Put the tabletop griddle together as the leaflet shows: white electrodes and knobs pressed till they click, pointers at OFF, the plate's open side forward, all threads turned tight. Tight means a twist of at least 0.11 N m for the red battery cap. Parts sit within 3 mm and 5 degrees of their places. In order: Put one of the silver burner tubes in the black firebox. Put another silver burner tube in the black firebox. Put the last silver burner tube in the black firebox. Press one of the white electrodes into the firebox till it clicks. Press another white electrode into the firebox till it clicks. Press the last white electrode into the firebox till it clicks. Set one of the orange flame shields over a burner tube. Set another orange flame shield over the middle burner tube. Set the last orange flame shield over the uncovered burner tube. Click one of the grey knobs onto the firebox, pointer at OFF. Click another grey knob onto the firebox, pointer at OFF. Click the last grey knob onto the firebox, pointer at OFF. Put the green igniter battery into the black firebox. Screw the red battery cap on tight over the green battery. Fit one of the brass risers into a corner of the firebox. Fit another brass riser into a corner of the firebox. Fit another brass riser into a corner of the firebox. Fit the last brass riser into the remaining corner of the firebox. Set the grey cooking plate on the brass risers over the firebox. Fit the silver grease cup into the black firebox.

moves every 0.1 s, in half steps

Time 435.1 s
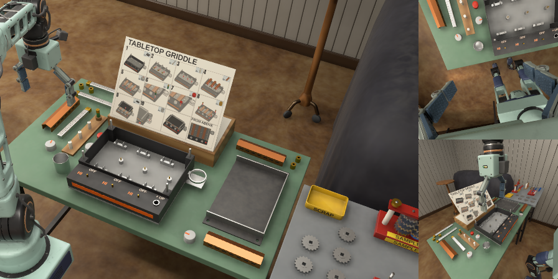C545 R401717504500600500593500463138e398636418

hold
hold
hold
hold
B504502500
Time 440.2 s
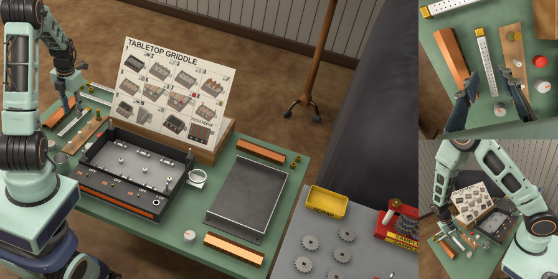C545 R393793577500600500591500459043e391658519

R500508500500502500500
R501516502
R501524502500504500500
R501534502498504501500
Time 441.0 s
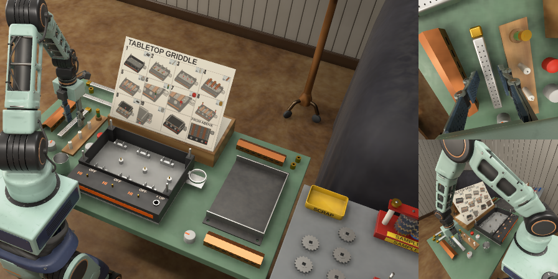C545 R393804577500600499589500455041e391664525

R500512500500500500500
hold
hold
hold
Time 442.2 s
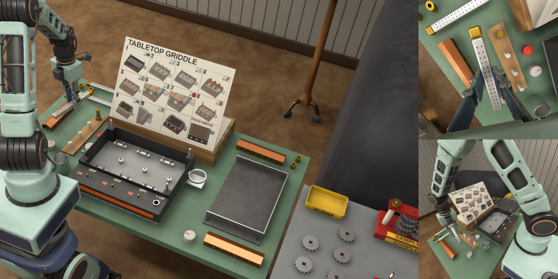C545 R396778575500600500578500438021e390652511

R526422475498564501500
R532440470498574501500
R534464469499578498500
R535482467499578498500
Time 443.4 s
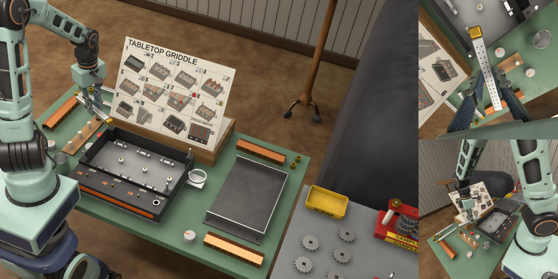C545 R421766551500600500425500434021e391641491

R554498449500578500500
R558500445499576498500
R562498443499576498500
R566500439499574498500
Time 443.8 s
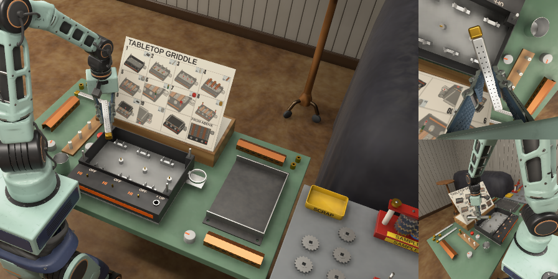C545 R433766539499600500401499486021e393640487

R574506432499572498500
R577512430499566498500
R574528430499554498500
R568542435499540498500
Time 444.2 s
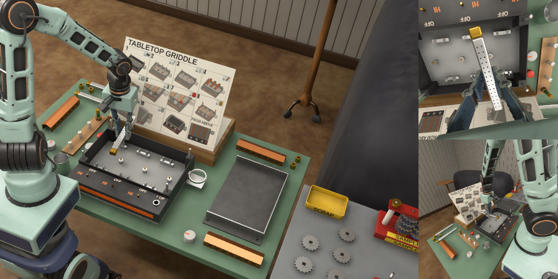C545 R449771524499600500405499530021e397640487

R555552448499528498500
R540554461499516498500
R522540479499506498500
R508524491500502500500
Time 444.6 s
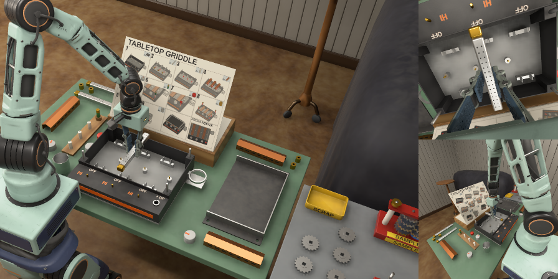C545 R456780518500600499409500541021e403644497

R500510497
hold
hold
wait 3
R501500502
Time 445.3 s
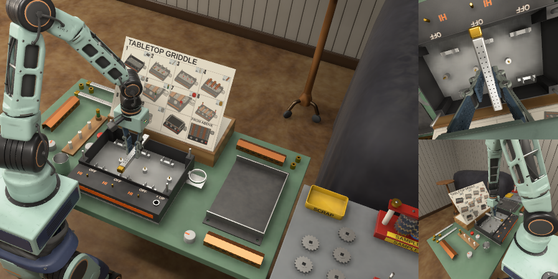C545 R456781517499600499409500541021e404644498

R500506506502500499500
R498514507
R498522504
R498530501501500502500
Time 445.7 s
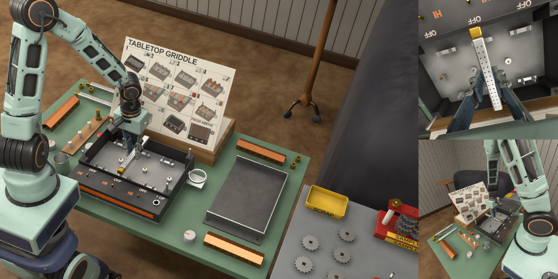C545 R456785519500600500409500541021e405646500

R500536500
R500540500
R500536500
R499528498
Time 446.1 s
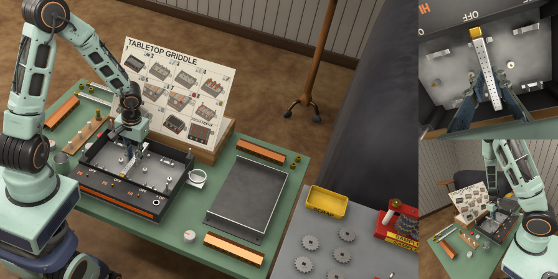C545 R456793519499600500409499541021e410650505

R499518498
R500512500
hold
hold
hold
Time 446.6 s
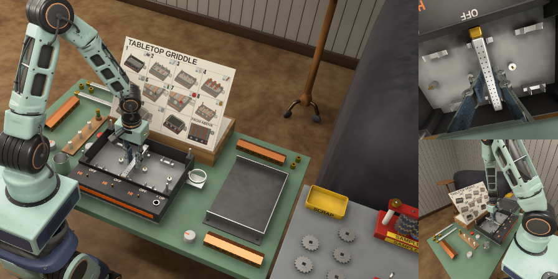C545 R456795519500600501409499541021e412651507

R500500500500500500513
hold
hold
hold
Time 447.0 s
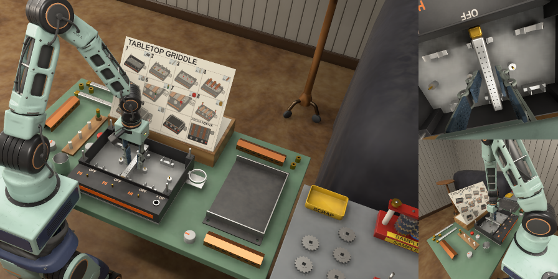C545 R456795519500600501409499541034e412651507

hold
hold
R500490500
R500478500
R495456504
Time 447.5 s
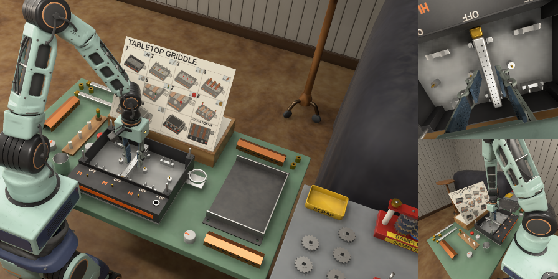C545 R456792519499600501409499541034e410650505

R488436508500496500500
R472422516500490500500
R457420526500484500510
R437430540500478500500
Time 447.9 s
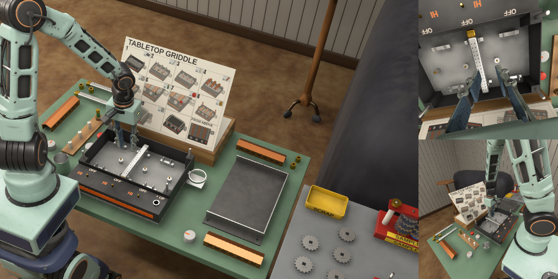C545 R449776523500600501405499533037e400642493

R420444554500470500500
R411464568497464500500
R408482578498460501500
R412494585498458501500
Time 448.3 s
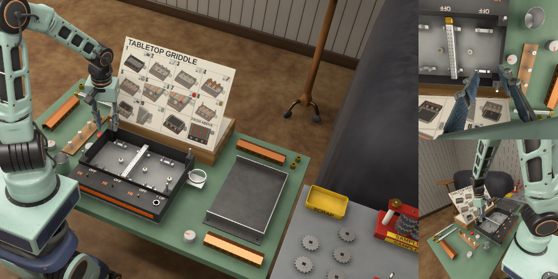C545 R430769538500600500400500506044e392639486

R417500588501458502500
R424502593501456502500
R432502599501456502500
R442502604501456502500
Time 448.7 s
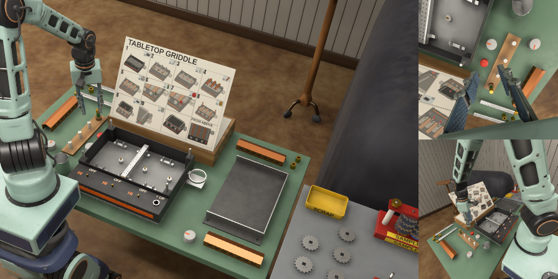C545 R415769558500600500404500474044e386643495

R451504609501456502500
R462510613501454502500
R473518614501456502500
R485530618501456502500
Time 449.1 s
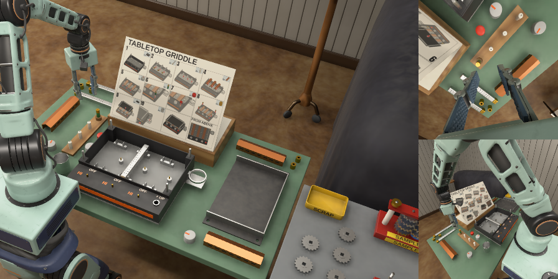C545 R407771583500600499418499443044e383653512

R495540617501458502500
R504550620501458502500
R513554620503458500500
R520556617504462502500
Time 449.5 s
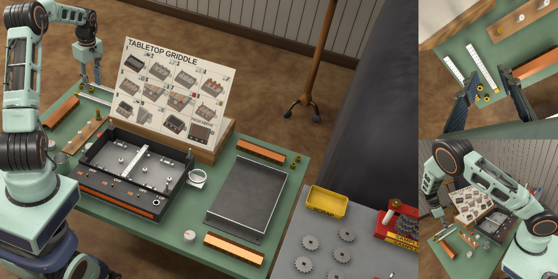C545 R408782608500600498440498420044e387671531

R524554608504466502500
R526548593503470500500
R524538572503478500500
R519526550503486500500
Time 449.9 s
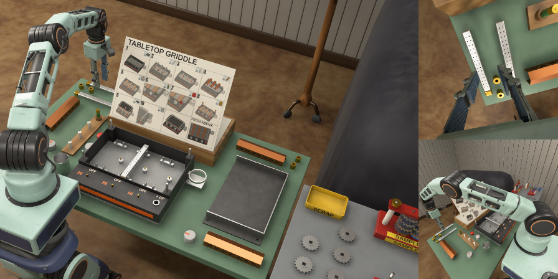C545 R412791626499600498457498410044e395695545

R515516530503492500500
R507508515503496500500
hold
hold
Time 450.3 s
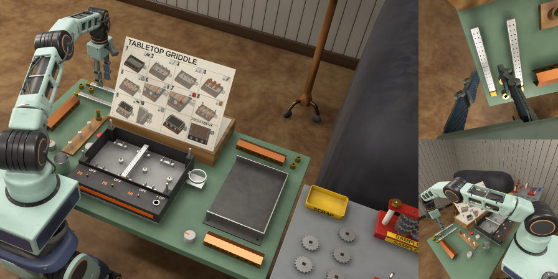C545 R414793629499600499459499409044e397702547

hold
R500504500
R503508500
R504516502
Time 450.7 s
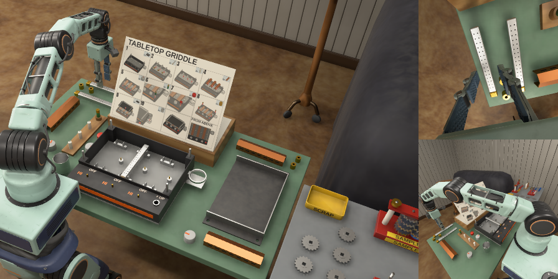C545 R414794629499600499459499409044e397702547

R507524505
R505534503
R504538502502500499500
R503534500
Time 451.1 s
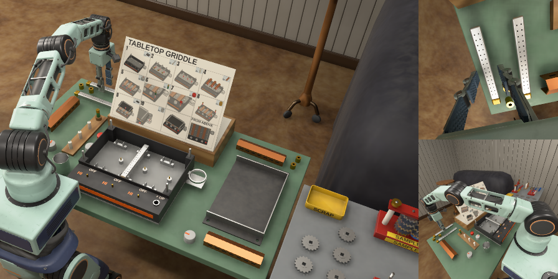C545 R415801630500600500459500409044e398706548

R501528502500500500473
R501520502
R500512500
hold
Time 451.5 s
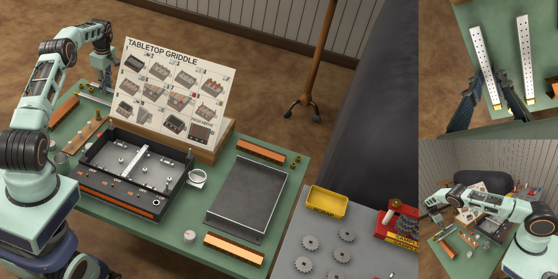C545 R415805630499600499459499409021e399710548

hold
hold
R500490500
R500474500500500500494
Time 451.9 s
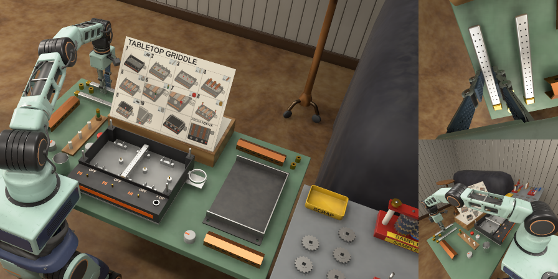C545 R415804630499600499459499409021e398709548

R498448494
R493426485500498500500
R482412466500492500500
R469408445500488500500
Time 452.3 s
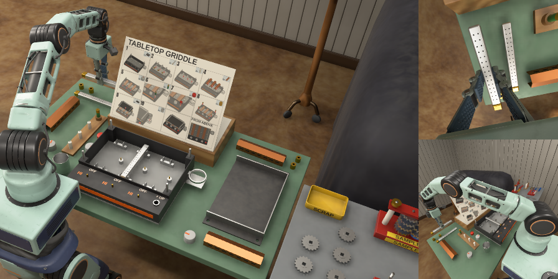C545 R412788625499600500463500407021e396695544

R458406420499482498500
R452408399499478498500
R451426387497474500500
R453446380497472500500
